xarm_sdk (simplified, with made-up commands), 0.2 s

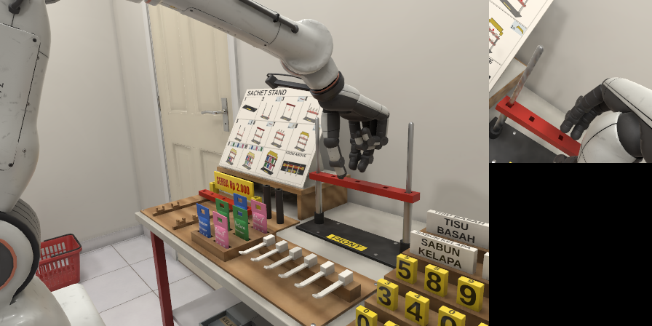R 718 -40 181, 9 1 -100, 100 -1 9, 35, tips 21 38 177, 33 94 178, 9 94 177, -14 56 93, -30 55 84. Base. Camera 89 -515 376, 57 79 -22, 80 -60 -7
arm.set_servo_cartesian([717.6, -39.9, 180.9, 174.9, -0.6, 89.6])
arm.set_gripper_position(216)
arm.move_thumb(20.9, 38.3, 176.6)
arm.move_index(33.4, 94.2, 178.3)
arm.move_middle(9.2, 94.2, 177.4)
arm.move_ring(-13.8, 56.4, 92.9)
arm.move_little(-30.1, 55.3, 84.2)
base.move(0.0, 0.0, 0.0)

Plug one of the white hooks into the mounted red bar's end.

arm.set_servo_cartesian([715.9, -40.0, 182.0, 175.2, -0.5, 89.7])
arm.set_gripper_position(213)
arm.move_thumb(21.1, 38.5, 176.6)
arm.move_index(33.4, 93.5, 178.2)
arm.move_middle(9.2, 93.6, 177.4)
arm.move_ring(-13.9, 56.4, 93.0)
arm.move_little(-30.3, 55.5, 83.4)
